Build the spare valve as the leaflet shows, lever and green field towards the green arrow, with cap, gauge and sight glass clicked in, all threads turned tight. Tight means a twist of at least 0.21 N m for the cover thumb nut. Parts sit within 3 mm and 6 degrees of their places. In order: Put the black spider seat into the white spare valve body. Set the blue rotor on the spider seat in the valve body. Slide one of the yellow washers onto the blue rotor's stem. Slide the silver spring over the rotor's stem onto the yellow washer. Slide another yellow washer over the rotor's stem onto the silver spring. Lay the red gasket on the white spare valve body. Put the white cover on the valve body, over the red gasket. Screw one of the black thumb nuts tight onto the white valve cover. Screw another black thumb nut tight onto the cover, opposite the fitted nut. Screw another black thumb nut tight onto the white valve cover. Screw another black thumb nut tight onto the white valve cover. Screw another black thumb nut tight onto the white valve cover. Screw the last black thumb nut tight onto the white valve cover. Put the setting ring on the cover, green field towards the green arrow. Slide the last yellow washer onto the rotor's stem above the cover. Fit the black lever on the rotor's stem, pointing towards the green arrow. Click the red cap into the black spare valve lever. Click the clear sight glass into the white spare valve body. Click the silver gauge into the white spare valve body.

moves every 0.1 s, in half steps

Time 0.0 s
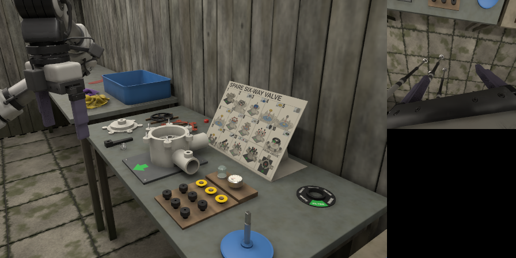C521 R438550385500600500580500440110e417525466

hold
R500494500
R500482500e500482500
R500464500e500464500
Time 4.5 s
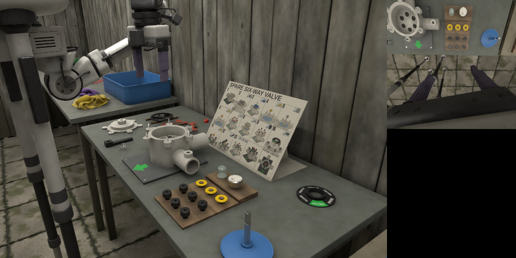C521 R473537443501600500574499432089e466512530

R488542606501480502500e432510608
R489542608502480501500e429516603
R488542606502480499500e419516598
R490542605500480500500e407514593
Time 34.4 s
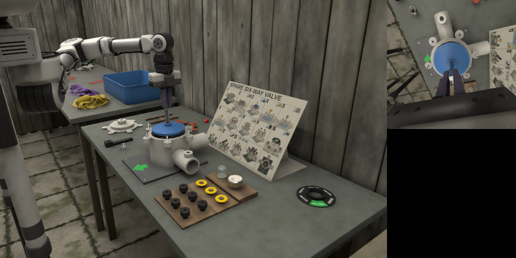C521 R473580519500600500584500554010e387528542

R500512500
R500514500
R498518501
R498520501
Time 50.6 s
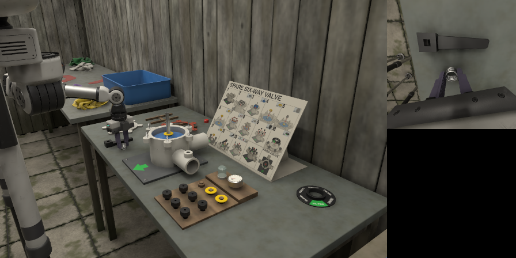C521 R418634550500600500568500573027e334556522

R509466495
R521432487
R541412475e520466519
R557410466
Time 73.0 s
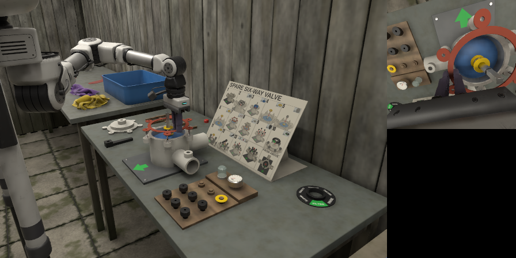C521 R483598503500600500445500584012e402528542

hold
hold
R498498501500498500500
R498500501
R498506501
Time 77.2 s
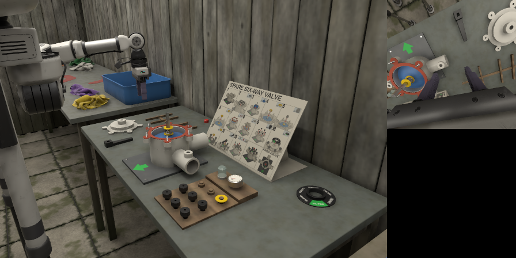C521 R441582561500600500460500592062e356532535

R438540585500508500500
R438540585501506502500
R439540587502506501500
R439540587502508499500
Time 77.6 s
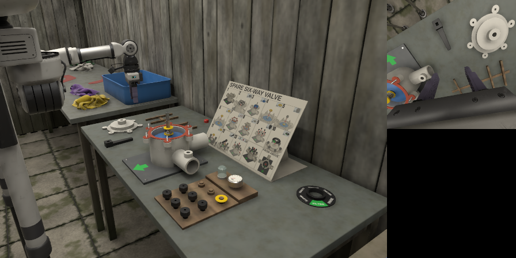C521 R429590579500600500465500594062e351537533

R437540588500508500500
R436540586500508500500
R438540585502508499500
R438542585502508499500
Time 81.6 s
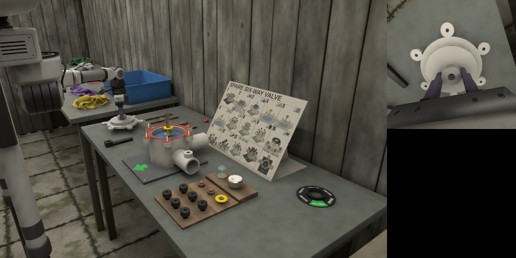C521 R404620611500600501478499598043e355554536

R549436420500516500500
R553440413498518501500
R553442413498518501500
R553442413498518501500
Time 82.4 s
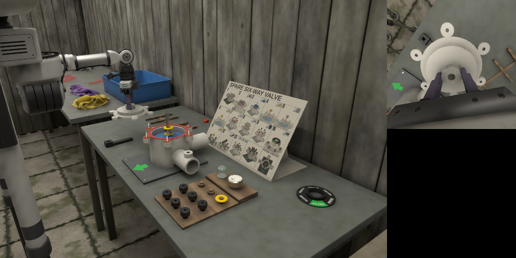C521 R425596577500600501502499600043e347541532

R554442415498518501500
R556442414498516501500
R554442415500516500500
R553442413500518500500
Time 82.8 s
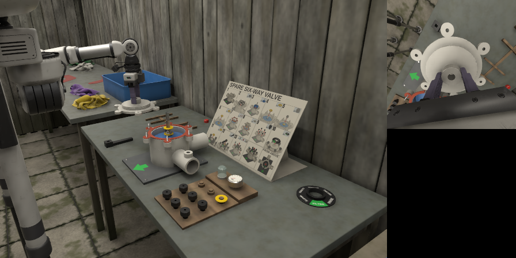C521 R435586562500600500512500599043e351535533

R553442413498518501500
R556442414498516499500
R556444414500516500500
R552450415500518500500
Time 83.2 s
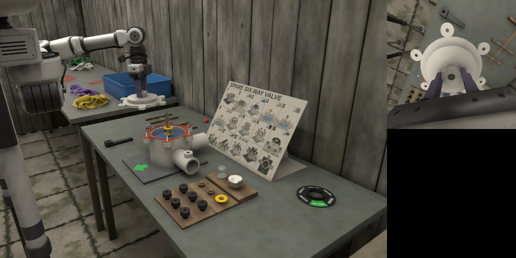C521 R447573542500600500525500597043e359528535

R543484429498514501500
R533520448498510499500
R517532474
R506520492
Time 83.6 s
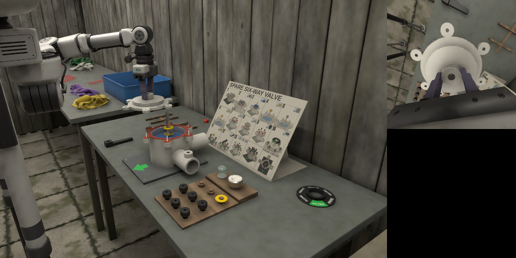C521 R454574531500600500533500595043e365527537

R501506498500500500500
hold
hold
hold
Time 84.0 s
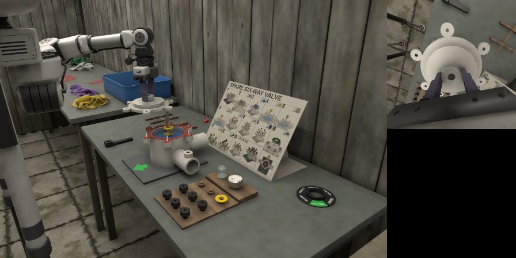C521 R454575531500600500533500595043e365527538

hold
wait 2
R534500479
R566502457
R588502444
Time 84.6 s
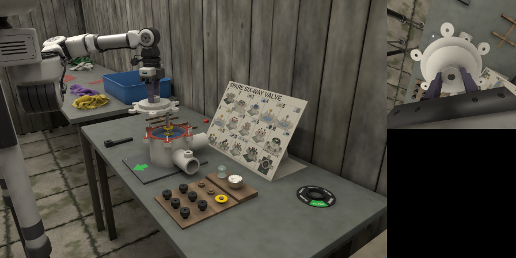C521 R463576525500600500533500595043e372526539

R582500446
R556498462
R526500482
R508500498
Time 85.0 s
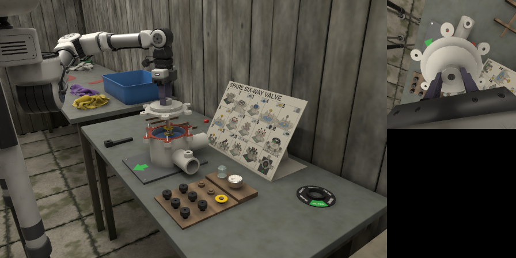C521 R473576519500600500533500595043e386524541

R502502499
R500502500
R500504500
R498508501
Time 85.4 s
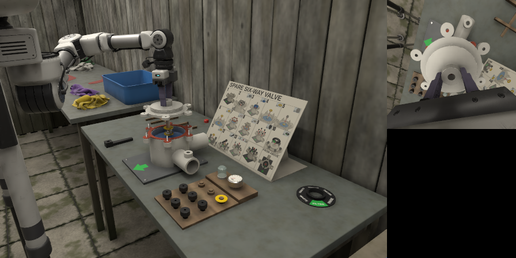C521 R473577519500600500533500595043e386525541

R500516500
R500528500e497518505
R500538500e500526506
R500548500
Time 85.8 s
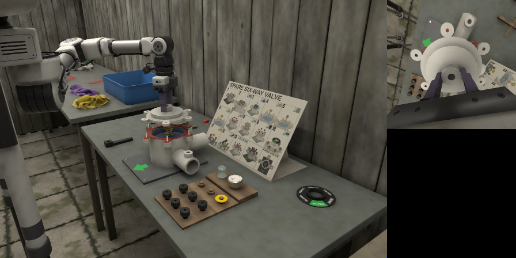C521 R473583519500600500533500595043e386528542

R500552500
R500546500
R500532500
R498522501
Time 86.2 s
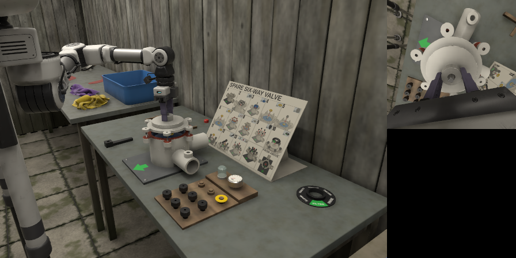C521 R473591519500600500533500595043e386533543

R498522501
R500522500
R500522500
R500514500
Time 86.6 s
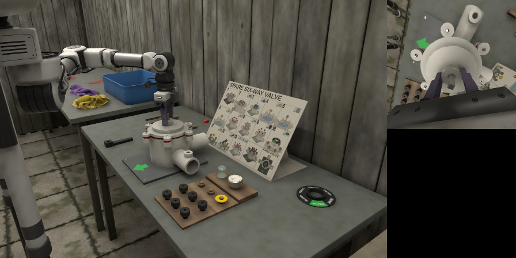C521 R473596519500600500533500595043e386535543

hold
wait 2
R498500501500500500513
hold
hold
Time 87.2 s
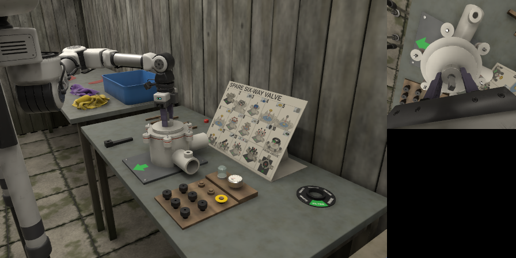C521 R473597519500600500533500595043e386535543

hold
hold
hold
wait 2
R502470499
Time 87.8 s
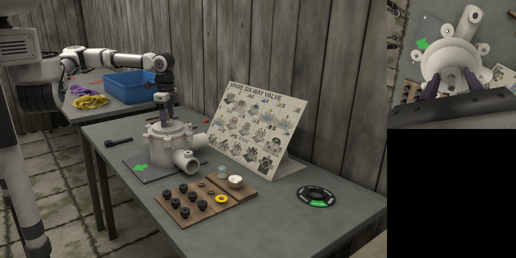C521 R473597519500600500533500595056e386535543

R502440499
R500424500
R499426496500500500484
R503426482
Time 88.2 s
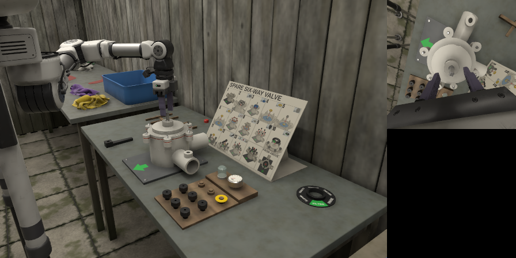C521 R473586519500600500533500595056e386529542

R507434462500496500500
R513466433500492500500
R518502407500490500500
R521532396500490500500
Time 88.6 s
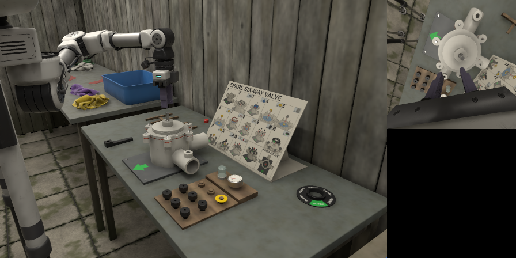C521 R475576506500600500528500596040e392522541

R521548396500488500500
R519554398498488501500
R520554400498490501500e583512492
R520554400500490500500e588514488
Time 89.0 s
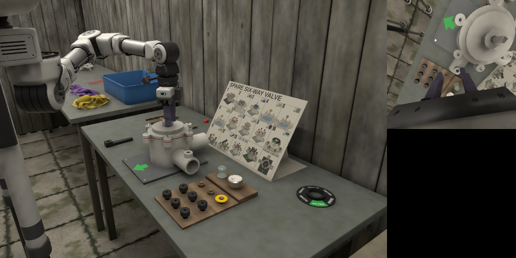C521 R479586485500600500521500598040e408522539

R518554401500490500500
R518554401500488500500
R520554400498488501500
R520554400499490498500
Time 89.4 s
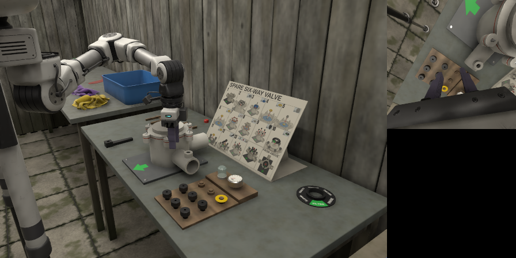C521 R483597465499600500513500599040e428525534

R520552400499490498500
R518552399499490498500
R518554401498488501500
R520554400498488501500
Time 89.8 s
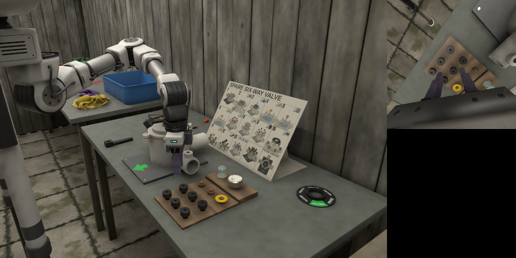C521 R487608444500600500505500600040e448529523

R519554402500490500500
R517558418499492498500e570542435
R513560438499494498500e550546451
R507540469
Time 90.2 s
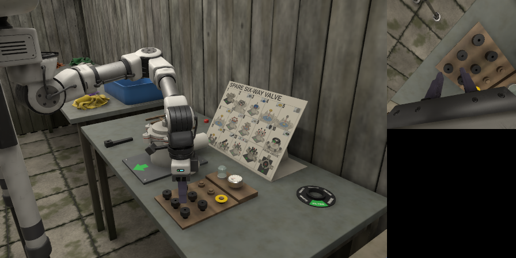C521 R491620427500600500499500600040e463538510

R501514489
hold
R500498500
hold
hold
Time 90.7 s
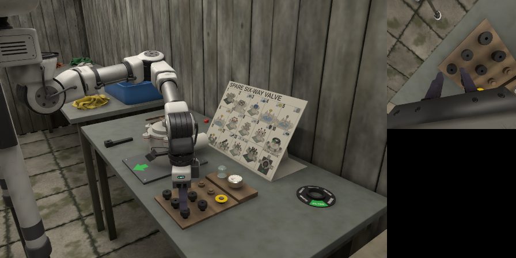C521 R491622426500600500499500600040e464539509

R500500500
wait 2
R502524501
R504546501
R502544501
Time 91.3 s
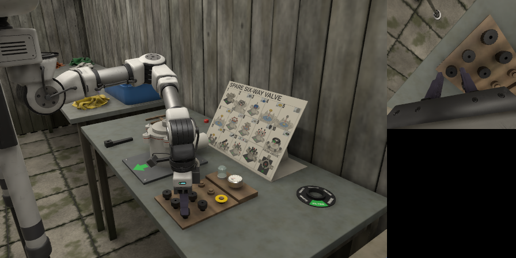C521 R491628426500600500499500600040e464541508

R500524500
R500508500
hold
hold
R500500500500498500476
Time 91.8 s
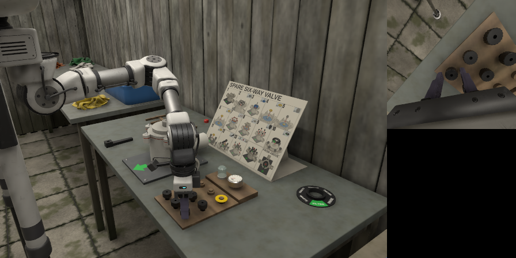C521 R491630426500600500499500600040e465543508

hold
hold
hold
hold
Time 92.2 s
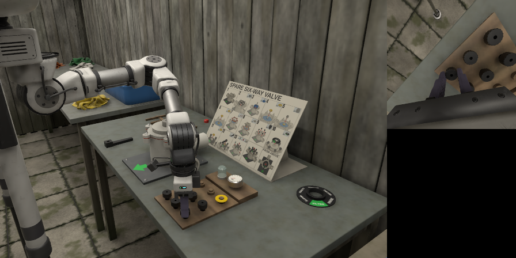C521 R491630426500600500498500600027e465543508

hold
hold
hold
R499468504
R495436512500496500500
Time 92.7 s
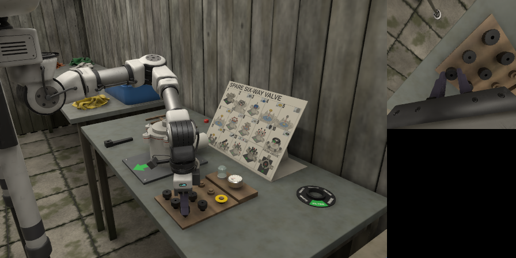C521 R491626427500600500498500600026e465542508

R484418536500480500500
R470424561501462502500
R460436583501446502500
R455450595501438502500
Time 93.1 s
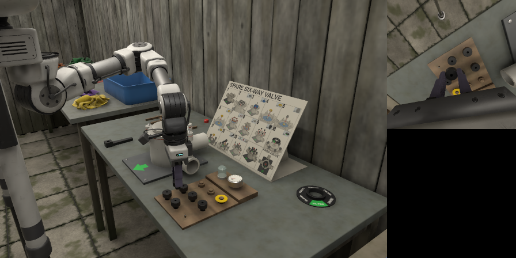C521 R486613437500600500475500597026e454532519

R453458600501436502500
R453460600500436500500
R453460600500436500500
R453458600501436502500
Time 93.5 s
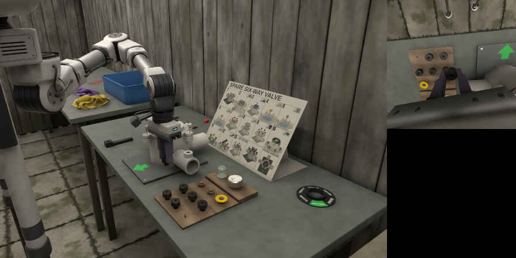C521 R475603460500600499430501572026e430524533

R453458600501438502500
R453458600501438502500e366474528
R455460601501436502500e367476517
R455460601501436502500e368478506
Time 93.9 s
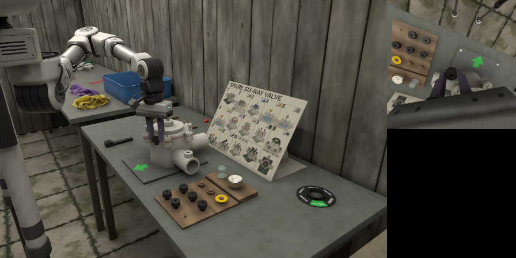C521 R466594481500600499406500534026e403519539

R453460600502436501500e374482496
R453464600502436499500e378514497
R455486599502436499500e390528495
R459510592500442500500e410528492
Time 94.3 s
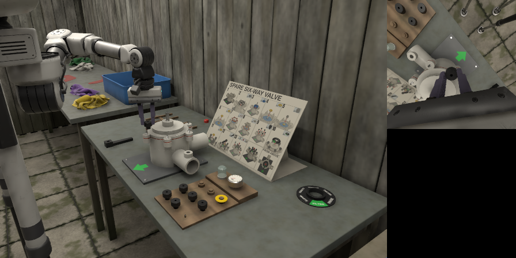C521 R456589501500600500401500489026e377520539

R472520561501464502500
R489516524
hold
hold
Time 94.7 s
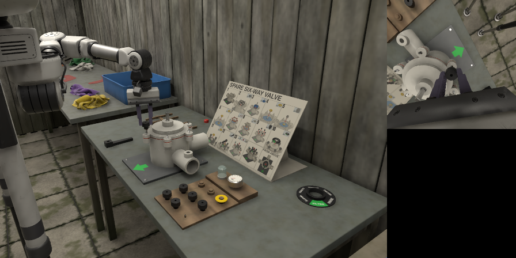C521 R454592506499600500402499479026e370522538

R500500500500500500500
hold
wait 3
R499506498500486500500
R498512499499470498500
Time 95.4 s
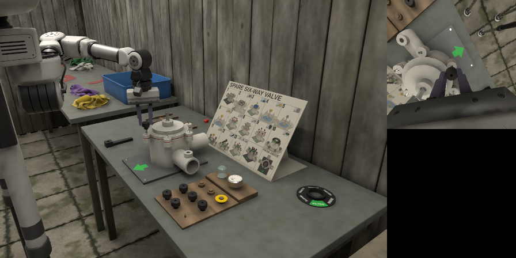C521 R454592506499600500403499476026e370522538

R498514499501462498500
R499512498500462500500
R502510499500462500500
R502510501500462500500
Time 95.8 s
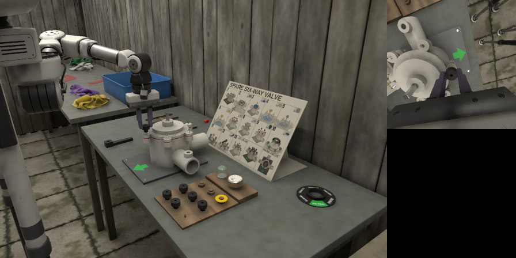C521 R454595506500600500411500454026e370520537

R498510501500462500500
R498508501500462500500
R500508500500462500500
R500506500500466500500
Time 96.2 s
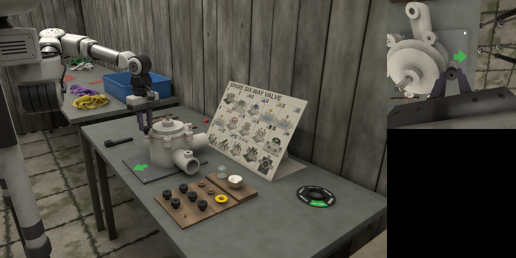C521 R454596506500600500427500432026e371519537

R500508500500478500500
hold
hold
R500506500500544500500e499518504
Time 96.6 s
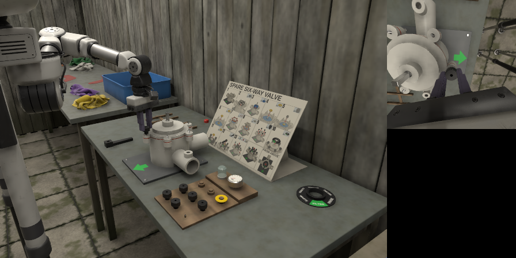C521 R454596506501600500436501423025e371518537

R500504500500592500500
R500504500500618500500
R500502500500620500500
R500502500500622500500e500534508
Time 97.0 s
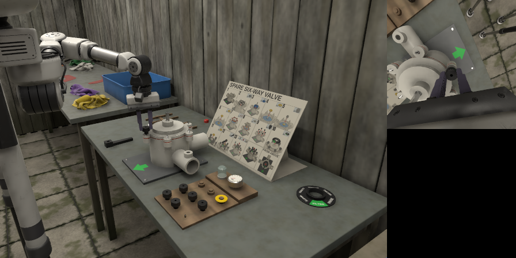C521 R454596506501600500402501482025e370523538

R500502500500622500500
R500502500500622500500
R500502500500620500500
R500502500500620500500
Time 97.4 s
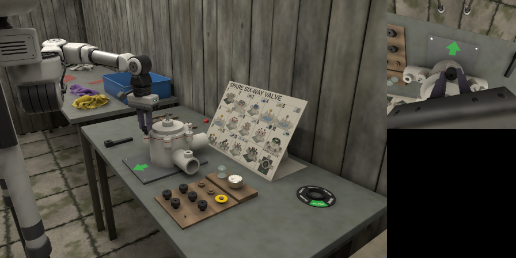C521 R454597506500600500421500561025e370529539

R500502500502622499500
R500502500502622499500
R500502500502622499500
R500502500500622500500e499526504
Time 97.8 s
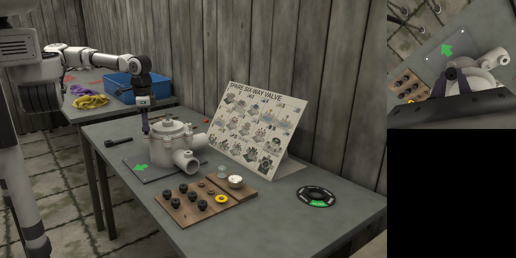C521 R454597506500600500493500600025e370533540

R500502500502622499500
R500502500502620499500
R500502500500620500500
R500502500500620500500
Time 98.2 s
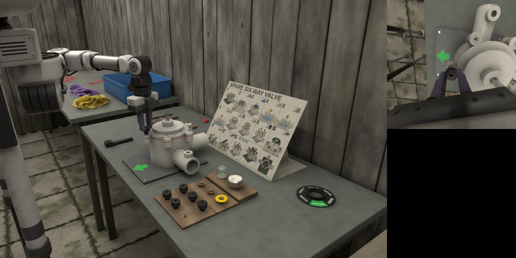C521 R454597506500600500569500572025e370537541

R500502500502622499500
R500502500500622500500
R500502500500620500500
R500502500500620500500
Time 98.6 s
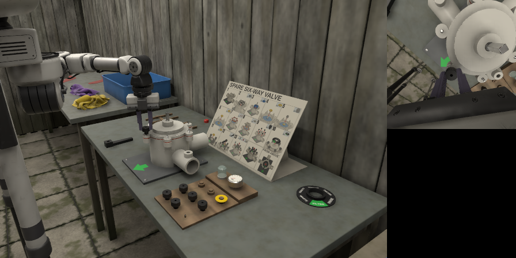C521 R454597506500600500600500497025e371540541

R500502500500620500500
R500502500500620500500
R500502500500620500500
R500502500500622500500e502524501
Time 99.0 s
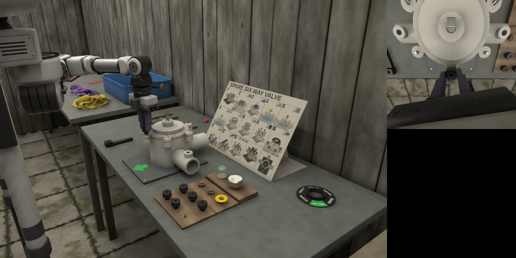C521 R454597506500600500565500424025e371543541

R500502500500622500510
R500502500500620500509
R500500500500604500500
R500500500500526500500
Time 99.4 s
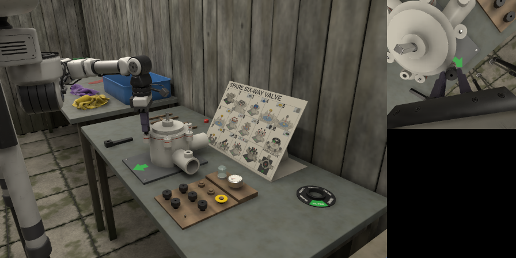C521 R454597506500600500489500401033e371546541

R500500500500440500500
R500500500500392500500
R500500500500382500500
R500500500500382500500e498494501
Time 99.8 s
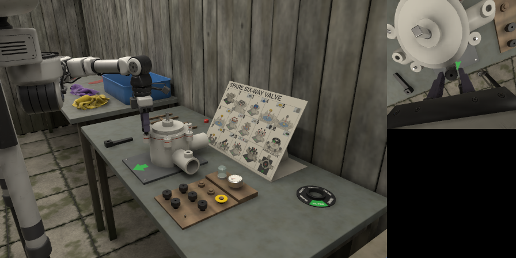C521 R454597506500600500545500411034e371544541

R500500500500380500500
R500502500500380500500
R500502500500382500500
R500500500499382498500
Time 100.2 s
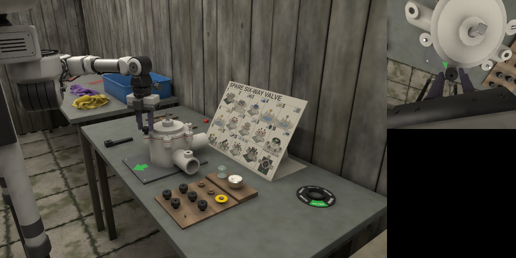C521 R454597506500600500596500473034e371542541

R500500500499380498500
R500500500500380500500
R500500500500382500500
R502500499500382500500
